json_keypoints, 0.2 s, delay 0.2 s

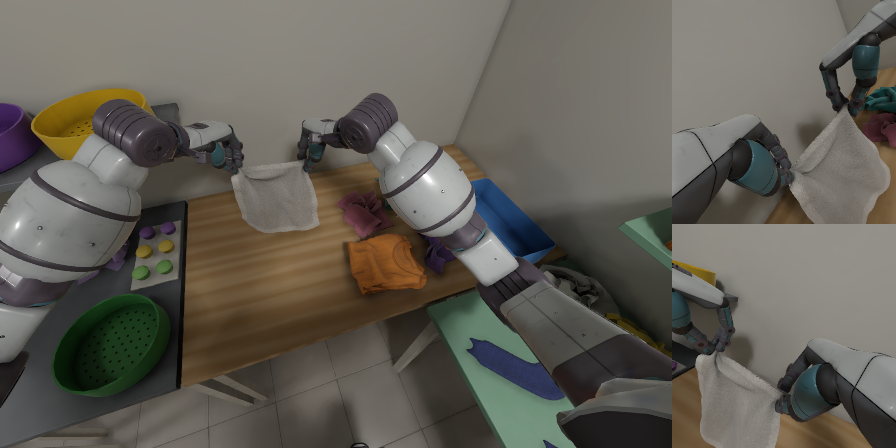R 722 -1 254, 11 34 -93, 95 25 20, 0, tips 22 50 154, 32 66 155, 4 59 154. L 716 189 265, 21 -7 -97, -92 34 -22, 0, tips 25 -57 152, 30 -75 153, 8 -66 156. Base. Head -7 51. Camera 157 -9 694, 62 -8 -78, -12 -99 0
{"right": {"points": [708.5, -41.4, 366.7, 712.4, -3.5, 252.5, 731.3, 1.5, 256.5], "thumb": [21.7, 49.9, 153.9], "index": [31.6, 66.0, 155.5], "middle": [3.7, 58.7, 153.8]}, "left": {"points": [690.5, 197.7, 382.1, 706.8, 192.7, 262.9, 725.1, 186.0, 267.3], "thumb": [24.5, -56.8, 151.6], "index": [30.3, -75.5, 153.4], "middle": [7.9, -65.7, 155.7]}, "base": [0.0, 0.0, 0.000], "head": [-0.122, 0.894]}

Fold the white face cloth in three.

{"right": {"points": [678.1, -44.0, 325.5, 681.0, -6.7, 211.0, 700.5, -1.5, 215.0], "thumb": [25.5, 86.9, 136.5], "index": [28.1, 40.8, 143.7], "middle": [6.8, 48.7, 148.3]}, "left": {"points": [648.2, 194.3, 340.7, 662.4, 190.5, 221.2, 680.8, 183.7, 225.2], "thumb": [25.7, -86.1, 136.7], "index": [29.4, -58.2, 146.8], "middle": [7.2, -51.2, 147.6]}, "base": [-0.1, 0.1, 0.000]}
